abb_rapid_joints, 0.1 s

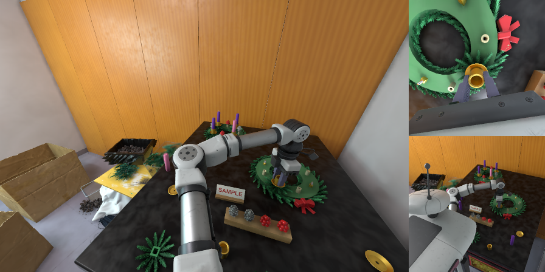R joints -35 102 81 94 78 98 8, 755 -117 59, 0 0 -100, -93 -37 0, 30. Torso joints 667. Base. Head 19 28. Camera 257 30 487, 83 29 -47, 33 -94 0
MoveAbsJ [-35.3,101.6,81.0,93.7,77.9,97.9,8.0], vmax, fine, tool0;
g_MoveTo 29.5;
Set_torso [666.9];
Set_base [0.0,0.0,0.0];
Set_head [19.2,28.1];

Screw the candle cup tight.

MoveAbsJ [-38.6,101.8,80.0,98.3,77.0,98.3,7.7], vmax, fine, tool0;
g_MoveTo 0.7;
